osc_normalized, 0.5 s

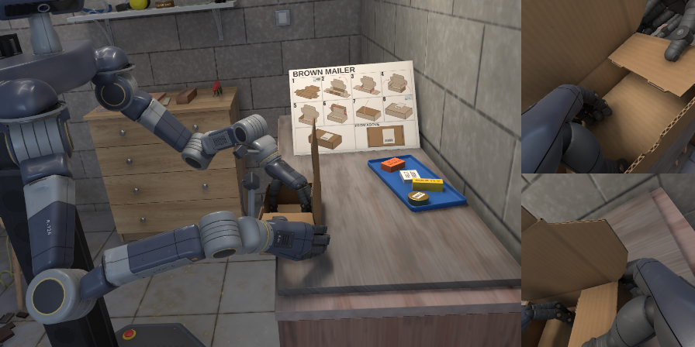R 572 -178 903, 13 90 -42, 96 -22 -18, 87, tips 18 -4 125, 20 98 125, 4 98 126, -12 102 120, -27 97 106. L 549 -47 857, -5 -20 -98, -91 42 -4, 63, tips 15 -8 124, 21 -86 126, 4 -86 125, -13 -86 122, -28 -88 109. Base. Camera 570 -969 1390, -8 91 -41, 99 5 -9

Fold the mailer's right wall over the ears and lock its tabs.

[-0.036, -0.067, -0.055, -0.244, 0.012, -0.507, -0.35, 0.005, 0.075, 0.011, 0.001, -0.052, 0.007, 0.000, -0.016, -0.002, 0.003, -0.002, 0.004, 0.001, -0.014, 0.006, -0.002, 0.003, 0.001, 0.000, 0.000, 0.000, 0.02, 0.000, 0.000, 0.000, 0.000, 0.000, 0.000, 0.000, 0.000, 0.000, 0.000, 0.000, 0.000, 0.000, 0.000, 0.000, 0.000, 0.000, 0.000]
